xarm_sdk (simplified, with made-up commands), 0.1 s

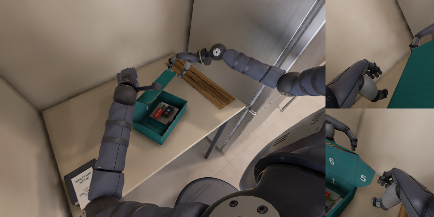R 640 -142 949, 24 45 -86, 81 39 43, 43, tips 15 16 124, 21 75 126, 4 74 125, -13 75 122, -27 77 109. L 634 80 998, 40 -30 -87, -81 32 -48, 44, tips 15 -16 124, 21 -76 125, 4 -74 125, -12 -76 122, -27 -77 109. Base. Camera 145 273 1474, 51 -34 -79, -58 -81 -2
right.set_servo_cartesian([639.7, -141.8, 949.3, 153.4, -15.8, 123.6])
right.set_gripper_position(382)
right.move_thumb(15.5, 16.4, 124.5)
right.move_index(21.2, 74.7, 125.9)
right.move_middle(4.5, 74.5, 125.4)
right.move_ring(-12.7, 75.0, 121.9)
right.move_little(-27.4, 77.3, 109.0)
left.set_servo_cartesian([633.9, 80.4, 998.3, -150.8, -6.4, -115.2])
left.set_gripper_position(390)
left.move_thumb(15.4, -16.2, 124.2)
left.move_index(21.2, -76.1, 125.3)
left.move_middle(4.4, -74.5, 125.3)
left.move_ring(-12.3, -76.5, 121.6)
left.move_little(-27.0, -77.1, 108.8)
base.move(0.0, 0.0, 0.0)

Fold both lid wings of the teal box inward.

right.set_servo_cartesian([637.7, -142.2, 970.3, 154.3, -24.1, 123.7])
right.set_gripper_position(341)
right.move_thumb(15.4, 19.2, 124.5)
right.move_index(21.2, 72.5, 125.9)
right.move_middle(4.4, 73.1, 125.4)
right.move_ring(-12.7, 73.5, 121.9)
right.move_little(-27.5, 75.8, 109.0)
left.set_servo_cartesian([628.2, 98.6, 1019.1, -150.1, -13.3, -109.9])
left.set_gripper_position(351)
left.move_thumb(15.4, -19.1, 124.2)
left.move_index(21.2, -74.1, 125.2)
left.move_middle(4.4, -73.0, 125.3)
left.move_ring(-12.3, -74.5, 121.5)
left.move_little(-27.1, -75.9, 108.8)
base.move(0.2, 0.0, 0.0)
